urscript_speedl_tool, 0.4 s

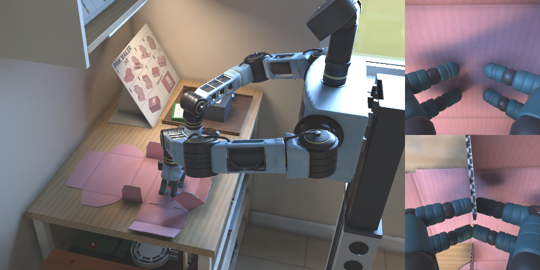R -17 1021 1316, 0 100 0, -26 0 -97, 0, tips 19 -6 108, 19 8 108, -19 5 107, -19 -6 107. L -82 1066 1180, -1 100 0, -25 0 -97, 24, tips 18 19 109, 19 -21 109, -19 -20 109, -19 20 109. Base. Camera 1062, 1 58 82, 100 -1 0

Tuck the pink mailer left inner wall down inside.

speedl(in_tool([-0.045, 0.000, 0.051, 0.00, 0.00, 0.00]), a=5) # right
rq_move(255) # right
set_thumb([0.000, 0.000, 0.000]) # right
set_index([0.000, 0.000, 0.000]) # right
set_middle([0.000, 0.000, 0.000]) # right
set_ring([0.000, 0.000, 0.000]) # right
speedl(in_tool([0.000, 0.000, 0.000, 0.00, 0.00, 0.00]), a=5) # left
rq_move(179) # left
set_thumb([0.000, 0.000, 0.000]) # left
set_index([0.000, 0.000, 0.000]) # left
set_middle([0.000, 0.000, 0.000]) # left
set_ring([0.000, 0.000, 0.000]) # left
set_base([0.000, 0.000, 0.000])
